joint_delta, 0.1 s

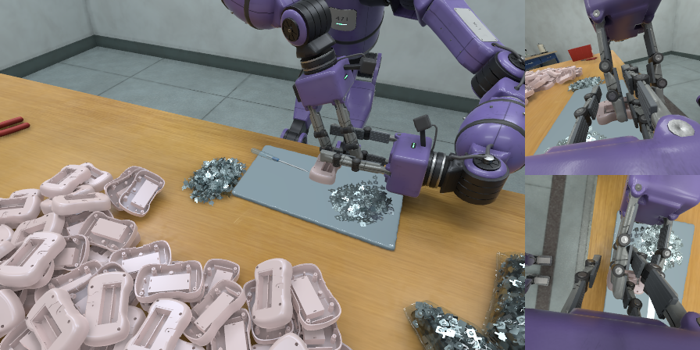R joints 136 45 -98 85 -64 51 -25, 654 140 806, 2 44 -90, 100 -8 -1, 44. L joints 81 60 -41 61 -24 80 -97, 692 126 814, -8 -99 -8, -100 8 1, 45. Torso joints 238. Camera 1264 194 1193, -73 -28 -63, -37 93 2

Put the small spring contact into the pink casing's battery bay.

R498498501498503501500499 L499499501499498495494499
